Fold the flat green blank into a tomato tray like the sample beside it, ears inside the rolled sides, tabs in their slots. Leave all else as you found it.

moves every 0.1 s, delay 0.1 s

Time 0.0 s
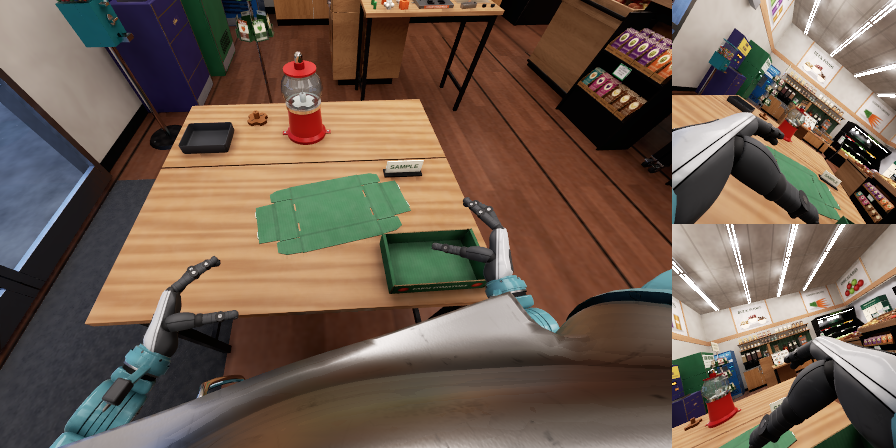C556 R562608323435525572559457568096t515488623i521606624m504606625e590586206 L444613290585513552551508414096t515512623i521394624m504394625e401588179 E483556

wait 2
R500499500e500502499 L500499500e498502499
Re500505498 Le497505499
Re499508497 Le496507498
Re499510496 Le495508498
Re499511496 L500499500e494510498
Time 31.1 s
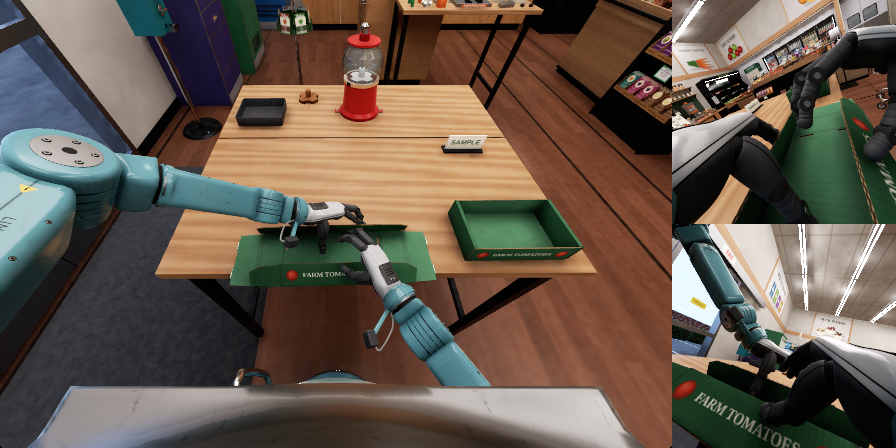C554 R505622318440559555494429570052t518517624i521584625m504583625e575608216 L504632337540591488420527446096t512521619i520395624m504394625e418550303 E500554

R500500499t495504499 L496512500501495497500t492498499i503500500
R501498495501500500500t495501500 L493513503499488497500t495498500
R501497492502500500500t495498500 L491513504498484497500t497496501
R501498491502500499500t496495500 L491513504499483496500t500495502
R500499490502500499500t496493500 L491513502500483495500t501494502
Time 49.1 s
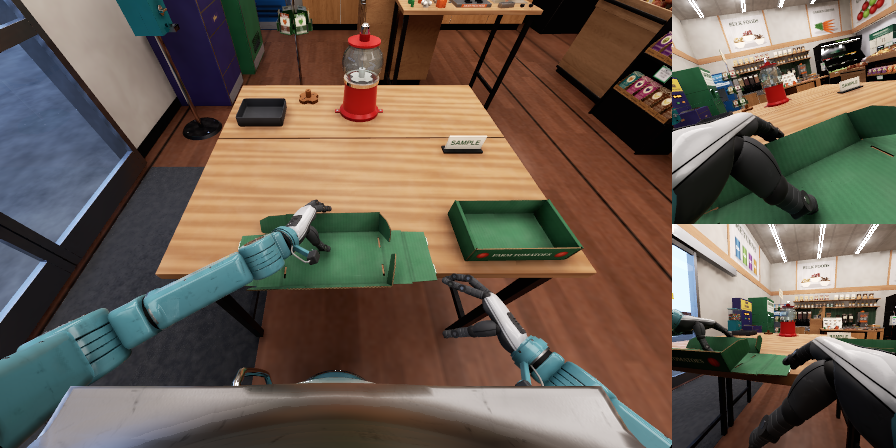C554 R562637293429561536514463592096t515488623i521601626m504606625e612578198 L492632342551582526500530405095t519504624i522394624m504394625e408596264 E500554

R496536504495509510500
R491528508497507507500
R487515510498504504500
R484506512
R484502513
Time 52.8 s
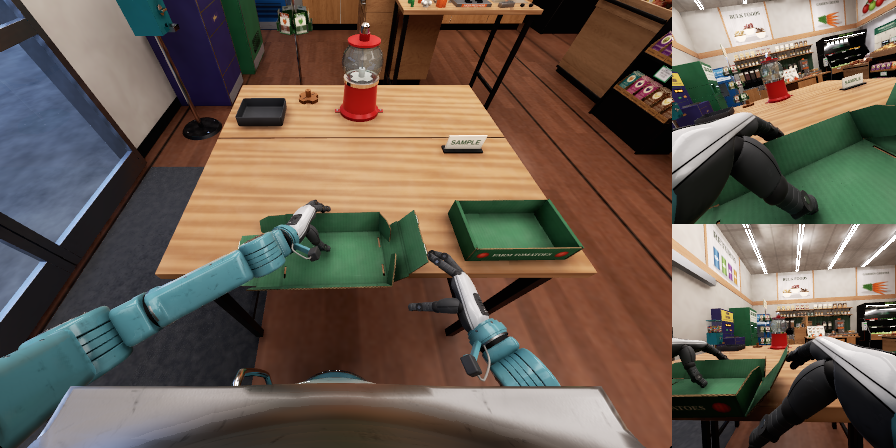C554 R544624304434555551529456585096t515488623i521609623m504606626e593592195 L492632343551583524502527404096t519505624i522394624m504394625e408596265 E500554

R474491517505503492500i501500500 L499512500501500502500
R480495514504501496500 L502512500502507502500
R486498511503500500500 L506512500503514503500
R490500509503500501500i502501500 L508511500503518504500
R491501508503499502500 L508512499502518504500
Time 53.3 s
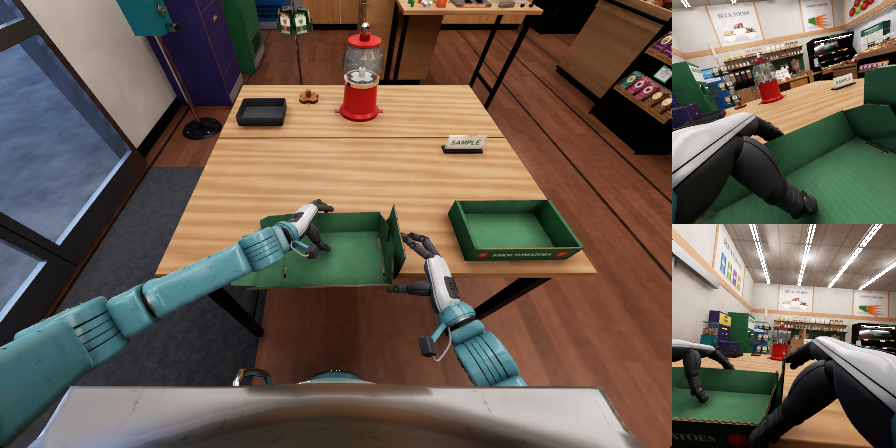C554 R533620312441556558527446580096t515487623i521606624m504606626e580600198 L494632343552583518492526404096t519504623i522394624m504394625e407593269 E500554

R491501508 L508512499503518504500
R492501507502498501500 L508512498503519503500
R493501506502495500500 L508512497503519503500
R493501506502493500500t500503501i500499501 L508512496504519503500
R493501505501492500500 L509512494504519502500
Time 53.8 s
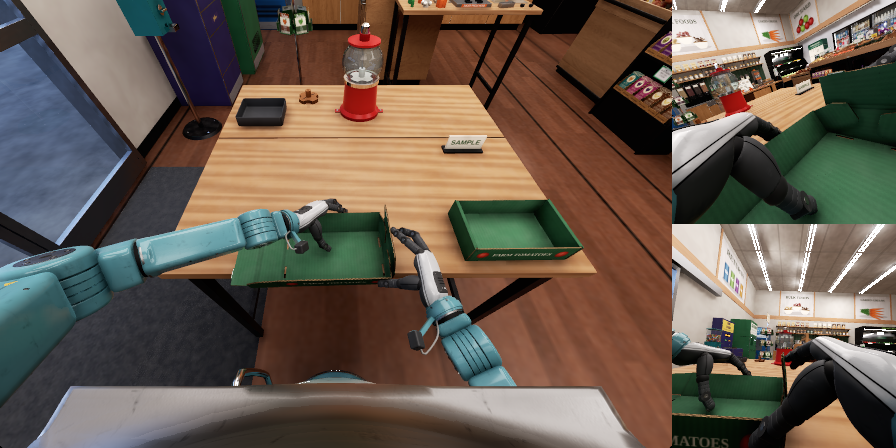C554 R529620315438552559525443578096t515486622i522607624m504606626e579603202 L499632342551586502459526412096t518504623i521393624m504394625e404578284 E500554

R495501505501492499500 L507512494503518502500
R497502503t501504501i499499500 L503513496503512502500
R499501502500498500500 Li500502501
R498501502i500501500
Rt501505502 Li500503501
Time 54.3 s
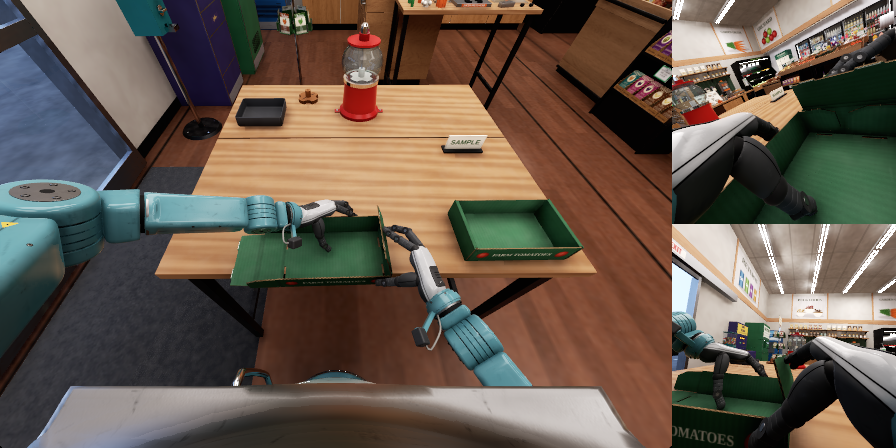C554 R526620316433552553517441579096t515486622i521604625m504606626e586602208 L501632340547588492439526425096t517505623i521393624m504394625e409562296 E500554

Ri500502499 Lt491501499
Rt501506502i500502499
Rt501506502
Rt501506502i501503499
Rt501506502
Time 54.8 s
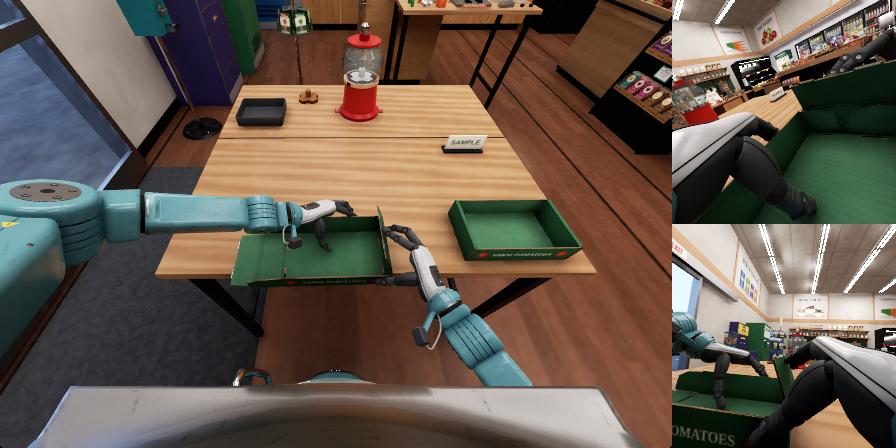C554 R526620316433552553517441579096t515487623i521604625m504606626e587602209 L501632340547588492439526425096t518505623i521394624m504394625e409562296 E500554

Rt501506502i501503499
Rt501506502
Li501502500
Lt492501500
Li501502500
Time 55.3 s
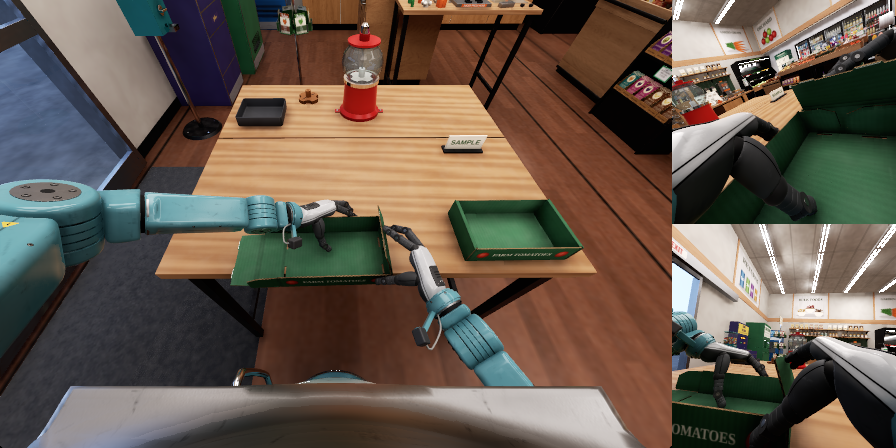C554 R526620316433552553517442579096t515488623i521607624m504606626e587602209 L501632340547588492439526425095t518505623i521395624m504394625e409562296 E500554

Li500503501
Ri501500500 Li500504501
Ri501499500 Li500505502
Rt501504501 Li500506502
Li500507502
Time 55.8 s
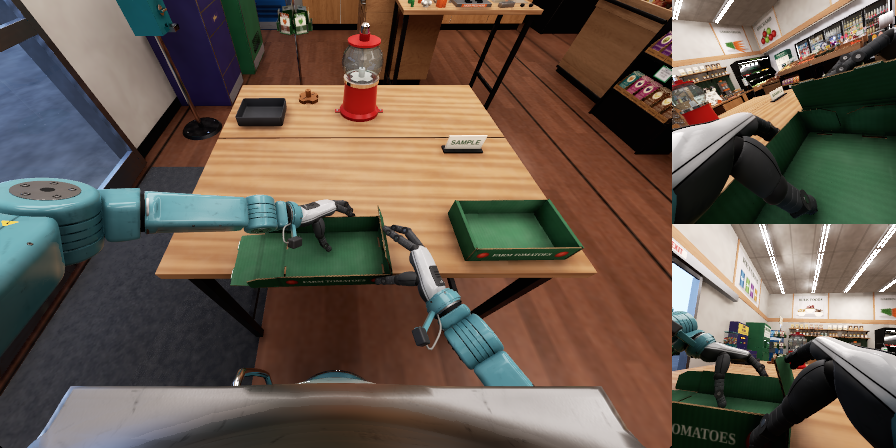C554 R526620316433552553517442579096t515488623i521606624m504606626e587602209 L501632340547588492439526425094t518504624i521398625m504394625e409561296 E500554

Li500507502
Li500506501
R500501501 Li500505501
R499501502499499499500i500502499 L499513497502501499500
R497502504499496498500 L501513496502504499500i500503501
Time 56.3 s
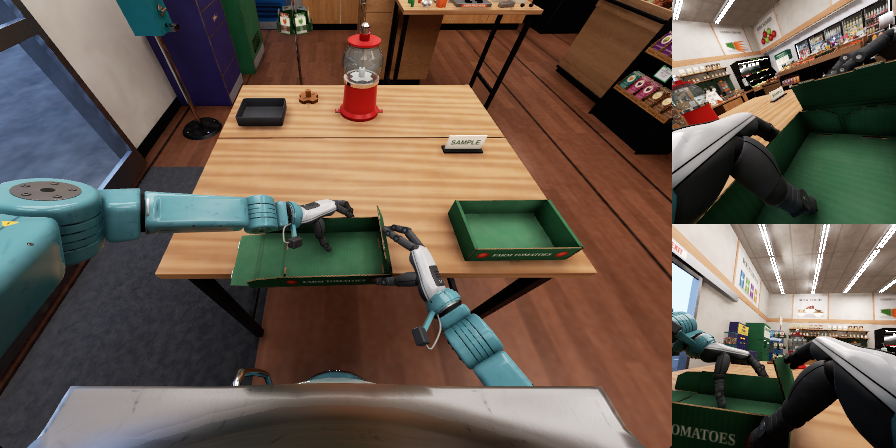C554 R526620316433552553517441579096t515488623i522605624m504606626e586602209 L501632340547588492439526425091t518504624i521403626m504394625e409561296 E500554

R493503506497492498500 L501513496502505500500
R489505508493489496500 L501513497502504500500t492501499
R486508509489488494500 L500512497i500503500
R486512508487490493500i501504498
R490514505487492491500t500506501e526484546
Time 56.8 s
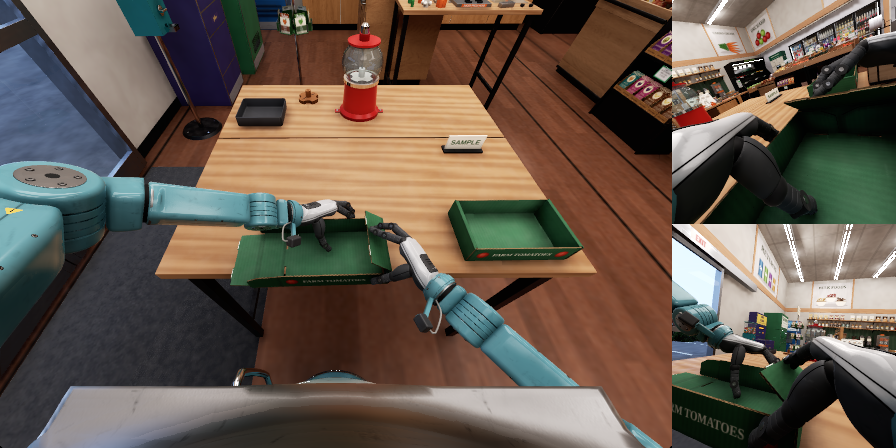C554 R521622318429562535499450587096t516487623i521603625m504607625e599599223 L502632340546588490436525428090t518504624i520405627m504394625e411557299 E500554

R497510501492491488500i500503499m500498500e527479541 Li501502501
R504504498497490486500t499506501i500501500m500496500e528473536 Lt491502499
R508502495499489485500t497505501m500495500e526470532
R509501495499488485500m500494501e523469530 Li501501500
R508501498500487486500t497502500m500494501e519469531 Li501499499
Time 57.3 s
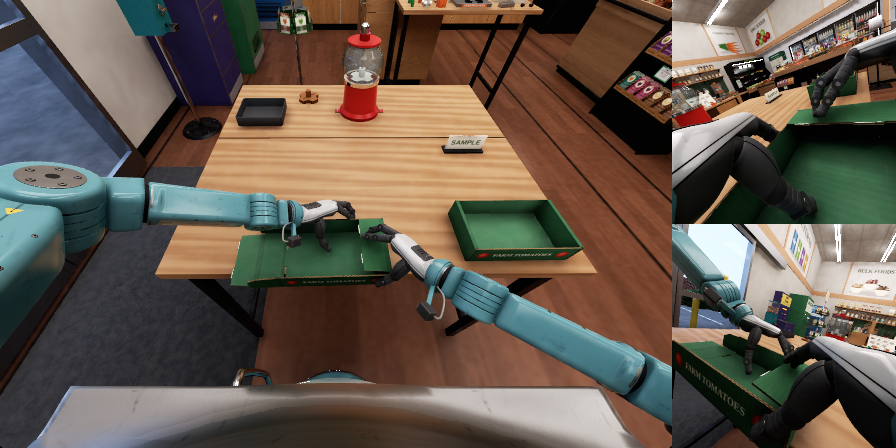C554 R522625316442579518474461588096t516493624i521604625m504608625e613588243 L502632340546588490435525428090t518504623i521405627m504394625e412558298 E500554

R507501501501487486500m500493501e514470531
R507501502501487487500e510471529 L499512498i500497499
R507500503502487488500t499502500i500499500m499492500e507474526 Li500498500
R505500504503489489500
R503501504504491489500t500502501i500497500m499490500 Li500501500
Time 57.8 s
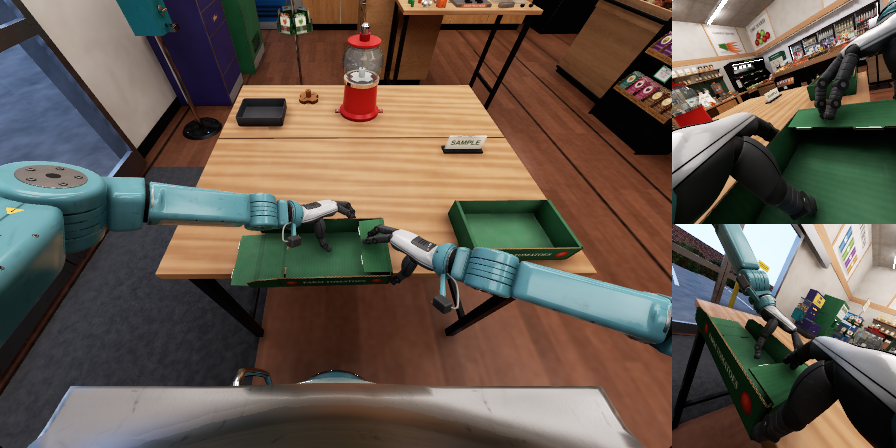C554 R526626316459591510446467577094t515495624i521603625m505604625e620573257 L502632340546588490435525428091t518504623i521402626m504394625e412557299 E500554

R501501505505493490500t500499501 Li500502500
R500500506505494492500t501501501i500495501
R499500508506495492500t501506501i500497501m500498501 Li501502501
R499500509506495492500t500513501i500494502m500498501 Li501502501
R498500508506495493500t500523500i499488502m500495501 Li501503501
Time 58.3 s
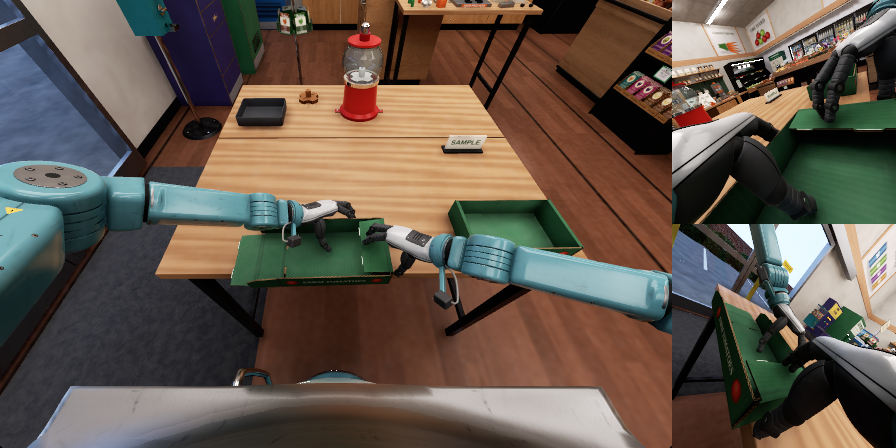C554 R527625319473595516432469566084t515499625i521598626m504597625e619569264 L502632340546588490435525428091t518504623i521403626m504394625e412557299 E500554

R498501506506494494500t501521500i499487502m500494501
R498501505507494496500t502527497i499481500m500489500
R498501505507495497500t502523496i500483499m500490500
R498501505507495497500t502515497i500490499m500495499 Li500502500
R496501505507495497500t503518495i500490498m500490499
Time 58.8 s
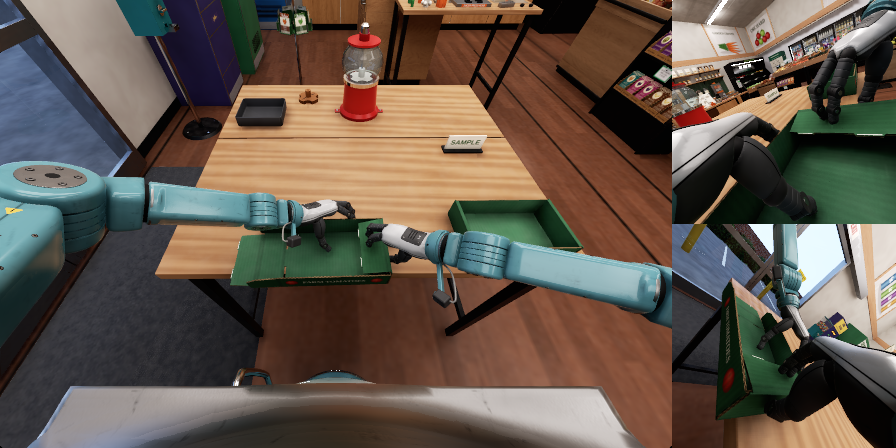C554 R527626322480594526423468555046t514522625i521580627m505585625e618568267 L502632340546588490435525428091t517505623i521404626m504394625e411557299 E500554

R496501506507494497500t502507498i500494498m500495499
R496500506507494497500t501499499i500498498m500496500
R495500506508495497500t501488500i500507499m499505500
R496501505508495497500t500492500i500505500m499501501
R498502504507494497500t500493500i500505500m500501500 Li500502501
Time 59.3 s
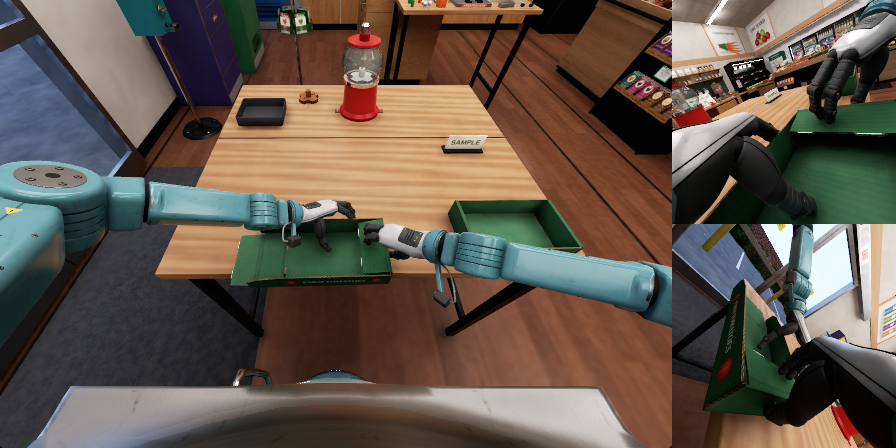C554 R526625325482591537416467543050t515515624i521580625m504582625e617569267 L502632340546588490435525428090t518504623i521405626m504394625e412557298 E500554

R499502503506495498500t500498500m500499500
hold
R500501502501499499500
Rt500501500 Li500503500
hold
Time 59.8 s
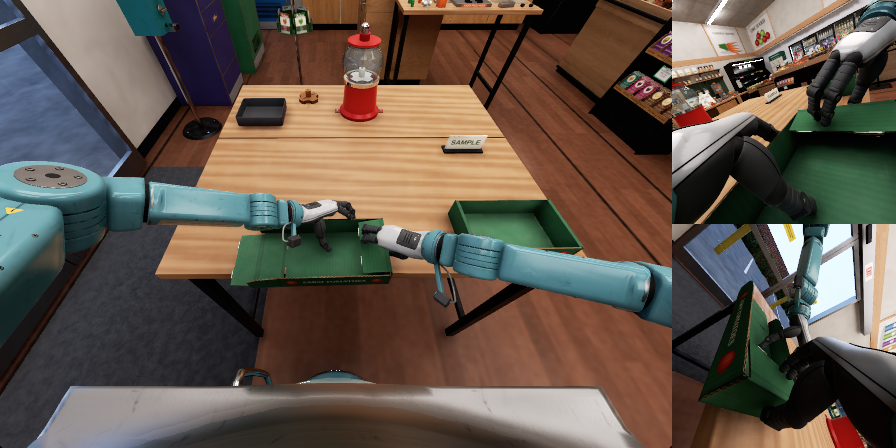C554 R525626326482589542413466535055t515512624i521583625m504581625e617569268 L502632340546588490435525428091t518505623i521405627m504394625e412557298 E500554

hold
Ri501499501 Li500502501
hold
hold
Ri500498500 Li500500499
Li500499499
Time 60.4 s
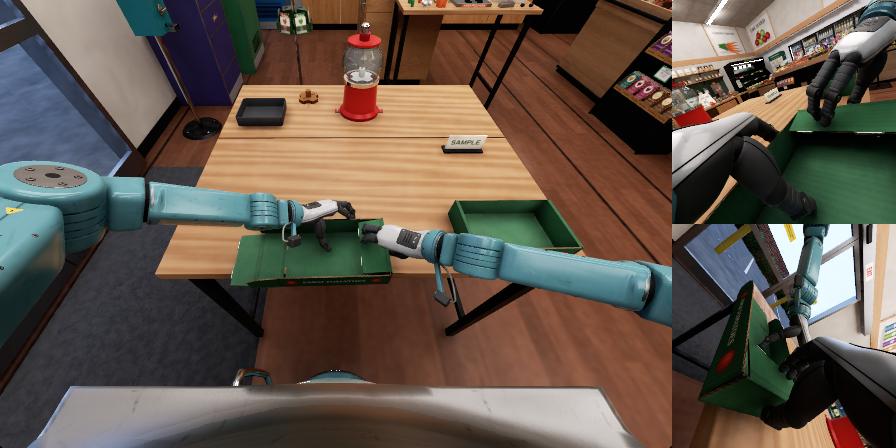C554 R525625326482589542413466535054t515512624i521582626m504581625e617569268 L502632340546588490435525428090t518505623i520405627m504394625e412557298 E500554

Li500497499
hold
Li501499500
Li501501500
Ri500498499
hold
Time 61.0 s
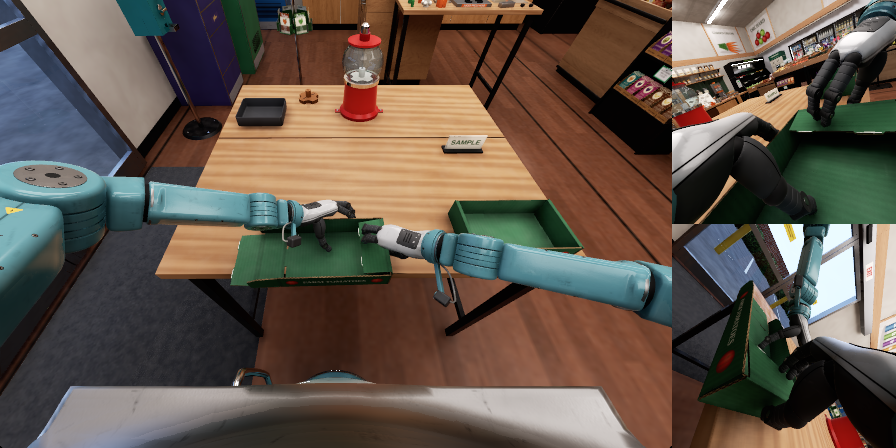C554 R525625326482589542413466535054t515512624i521582626m504581625e617569268 L502632340546588489435525428091t518504623i520403626m504394625e412557299 E500554

Li501501500
Ri500498500 Li501502501
hold
Li500503501
hold
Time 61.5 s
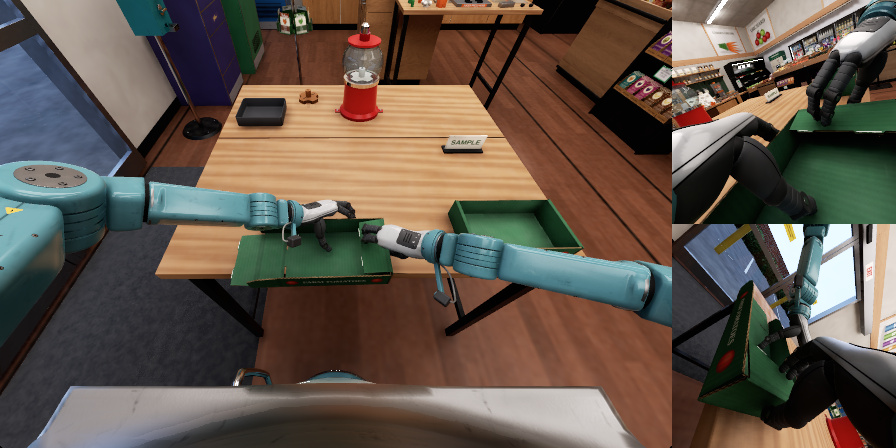C554 R525626326482589542413466535054t515512624i521581625m504581625e617569268 L502632340546588490435525428091t518504623i521404626m504394625e412557298 E500554

hold
hold
Ri500497500
hold
Ri500497501
hold
hold
Ri500498500
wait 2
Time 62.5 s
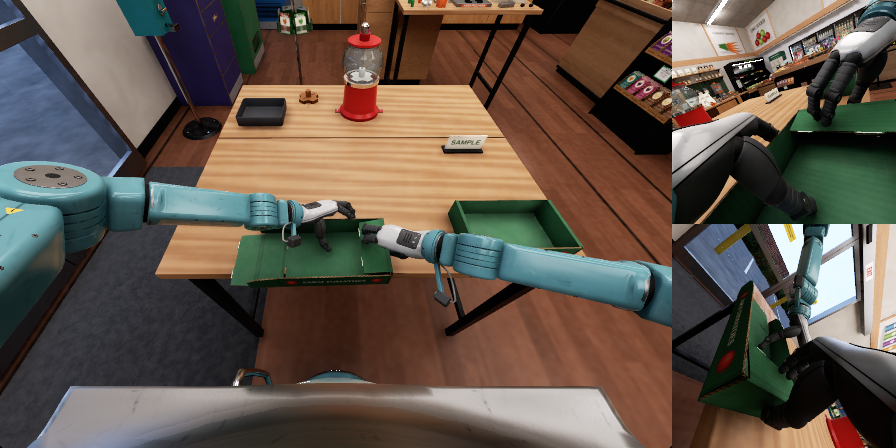C554 R525625326482589542413466535053t515512624i521580626m504581625e617569268 L502632340546588490435525428091t518505623i521404626m504394625e412557298 E500554

Ri501499499
Li500502500
hold
Ri500499500
hold
R499501501501499499500t500501500
R499502503505495497500
R498503506509491496500 Li501502501
R499505506510489495500t500506500i500496500m500498500
R499506505510489494500t500507500i500495500 L499511498
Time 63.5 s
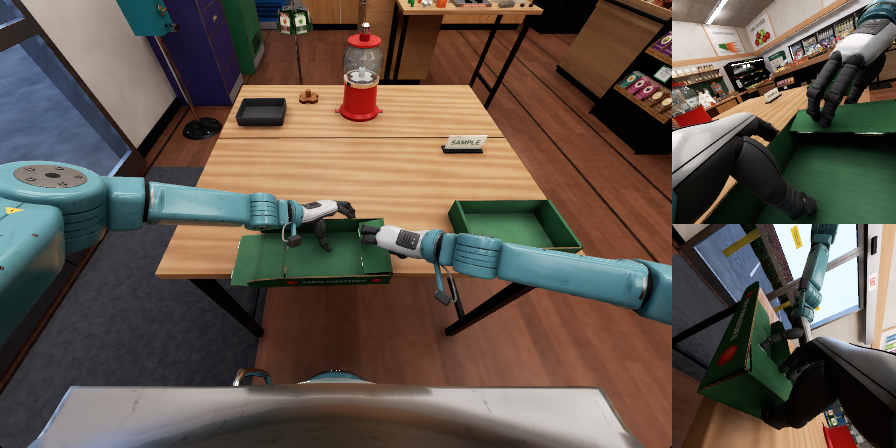C554 R525626327482586547409467526053t515513624i521581625m504581625e617568269 L502632340546588490435525428090t518504623i521405626m504394625e412557299 E500554

R500507504511489494500
R500508503509490494500t500506500i500495500m500497500
R500510502504492493500
R499511502499495491500t501505500i500495500m500497500 L499510498t491501500i500501500
R500512502495498489500t501506499i500495499m500497500
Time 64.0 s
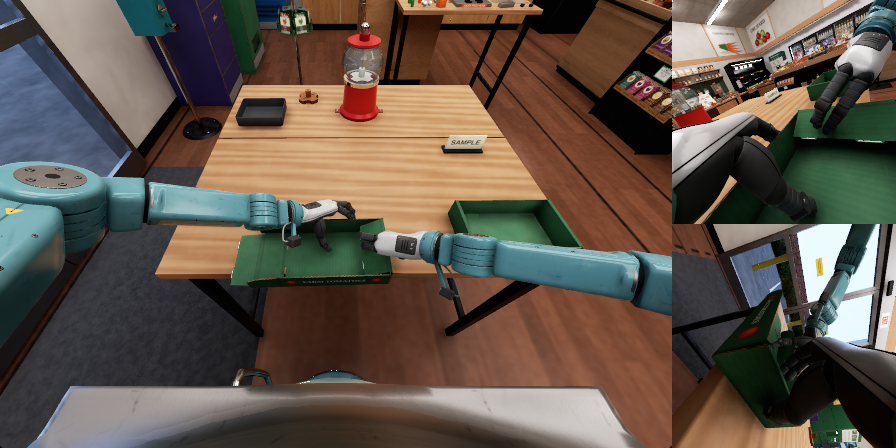C554 R525629329481580557403475504043t514518624i521577625m504577625e616566273 L502632340546588490435525428090t517505623i521405627m504394625e411558298 E500554

R501511501493500487500t501506499 Li500500499
R501510501494500485500t501507499i500496500m500497500 Lt491501499i500499500
R501507500496500486500t501506499i500496500
R501504500498501491500t501506499i500495500m500497500
R501502501499500497500t501507499i500494499m500497499 Li500502500
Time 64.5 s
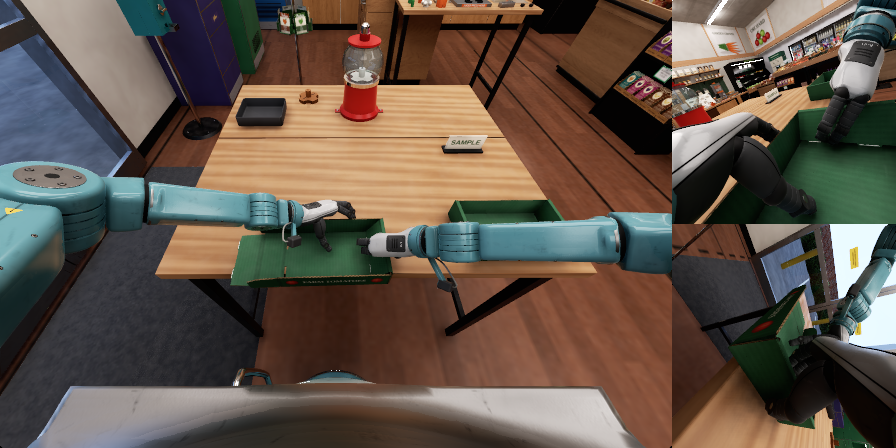C554 R526633329500586550400498503033t515524624i521572625m504573625e610557284 L502632340546588490435525428090t517504624i521403626m504394625e412558298 E500554

R503501502500498500500t501508499i500493499m500497499 Li500502500
R505500503500497500500t501508499i500493499m500497500 L498510498i500501500
R506500504500497500500t501508499i500492499m500497500
R505500505500498500500t500508498i500491498m500496500
R504500504500498500500t500508498i500489497m500496499 Li501501500
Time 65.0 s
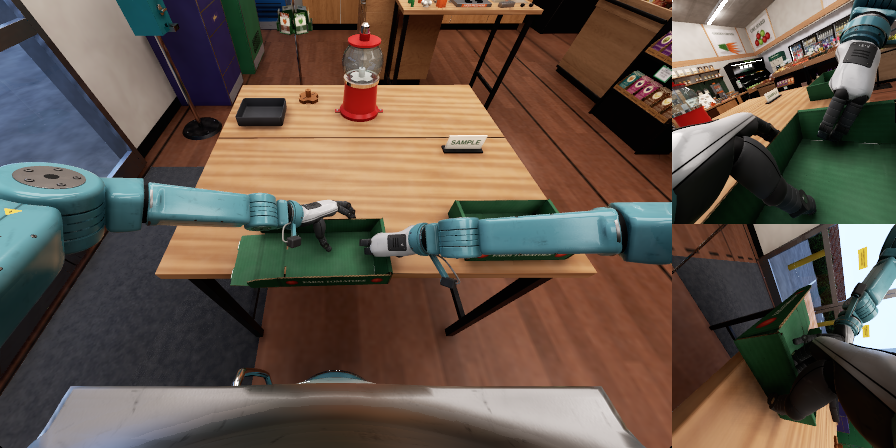C554 R528634329500587550400500500023t516531623i521569625m504569624e609554286 L502632340546588490435526428090t517504624i520404626m504394625e411558298 E500554

R503501504500498500500t499508498i499486497m500495499
Rt499509498
R503501503t499510497i499485496m500495499 Li501502501
Rt499511497i499485496
Rt499512496i499484495 L499510499
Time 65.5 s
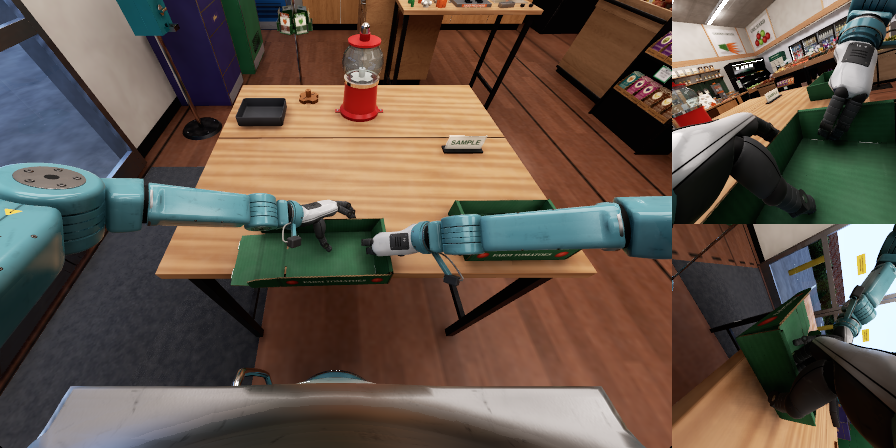C554 R528633330498587550400500497019t516533623i521568625m504566624e609552286 L502632340546588490435526428090t517503624i521403626m504394625e411558298 E500554

Rt499513496i499483495m500495498 Li500503501
Rt499514495
Rt500515495i500482495m501494498
Ri500482494 Li500502500
Rt500516494i500481494
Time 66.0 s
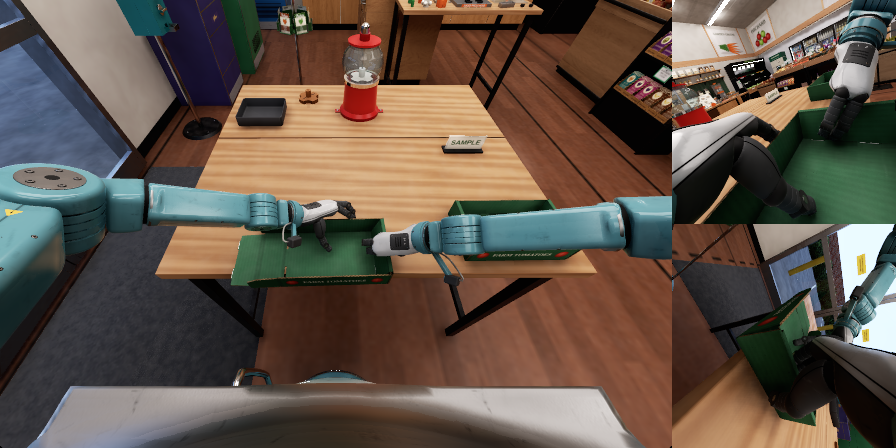C554 R528634330498587550400500497018t516533623i521568625m504566624e609552286 L502632340547588490436526428091t517504624i521403627m504394625e411558298 E500554

Li501501500
Rt499518493i499480493m500493497 Li501502501
R503501503
Rt499519493i498480493 Li500501500
Rt499521492i498479493m500492498 Li500500499
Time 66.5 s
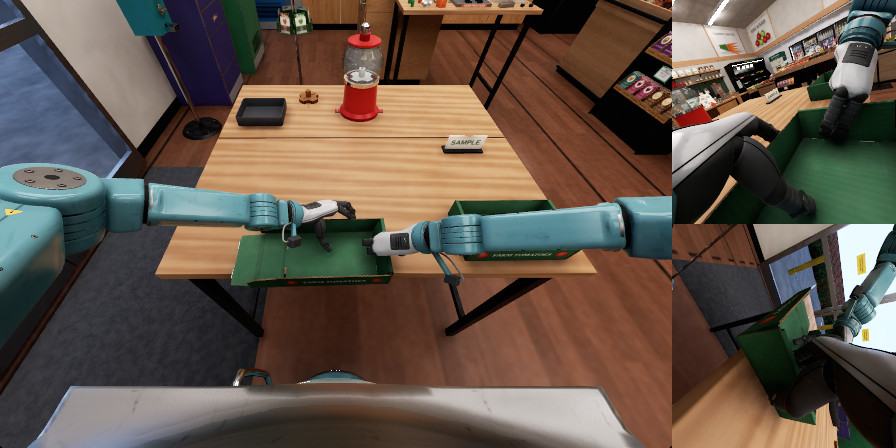C554 R529634330498587550400500497015t516535622i522565625m505564624e609552286 L502632340546588490436526428091t517504624i521403627m504394625e411558298 E500554

R501499502t500521492m500492498 Li500499499
R500498503t500521491i499481493m500493498 Li501498499
R498497502t501521491i499484493m500493498
R498497502i499483493
Rt500522490m500493497 Li500501501
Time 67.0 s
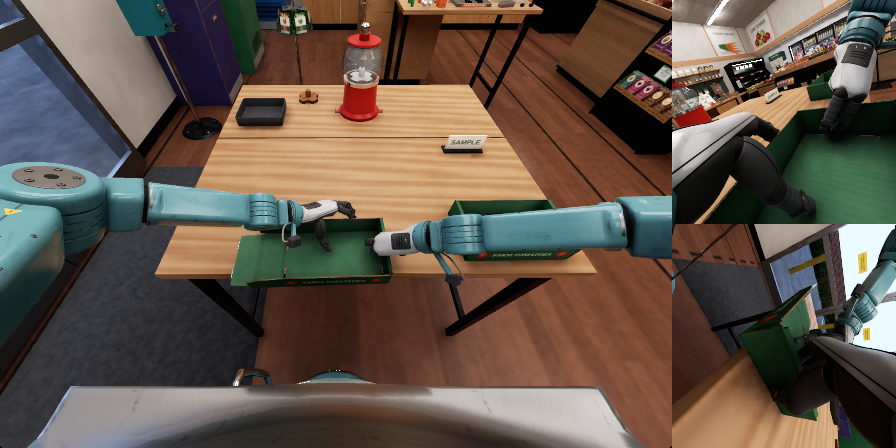C554 R529634330499587550400500498004t516539622i521558623m504559623e609552286 L502632340546588490435526428091t517504624i521402625m504394625e411558298 E500554

Rt500523490i499482493m500492497 Li500502501
Li500504501
hold
Rt501524489i499482492m501492497 Li500504501
hold
Lt492501499
hold
Lt493501499
Li500503500
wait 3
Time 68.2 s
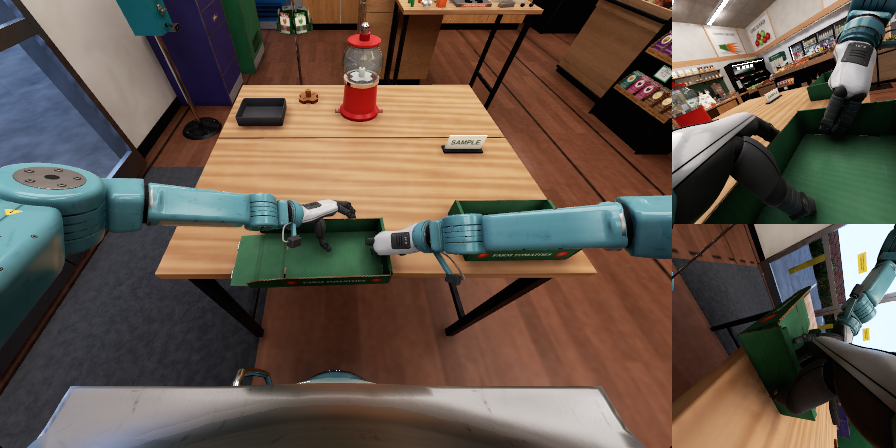C554 R529633330499587550400500498003t517539623i524557624m505558624e609552286 L502632340546588490435526428091t517505623i521404626m504394625e411558298 E500554

hold
Li500503501
Lt493501499
Rt499525489m500492496 Li500504501
hold
Li500504501
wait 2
Rt498522490i496484493
Rt498516494i496488495m500495497 Lt493501500
R499499501500499500500t499505498i499496498m500498499 Li500503500
R499499502t500499500i501500500m500501500 Li500502500
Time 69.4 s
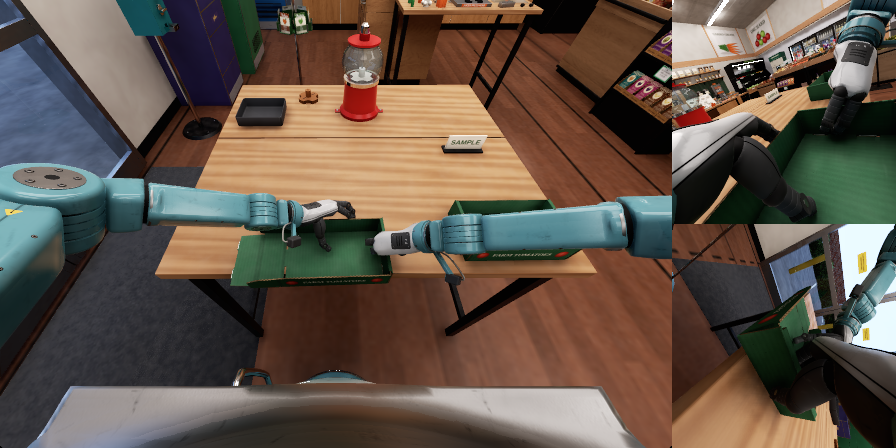C554 R529633330499587550400500498004t516538623i522557624m505558624e609552286 L502632340546588490435526428091t517505623i520405627m504394625e411558298 E500554

R499499503501499500500i501501500m500501500
R499499502503499500500i501500500 Li501501500
R500498503509498499500t500500499i501501500m500501500
R500496505514497498500t500499499i501502499m500503500
R500494507517497498500t499494500i500506500m500506501
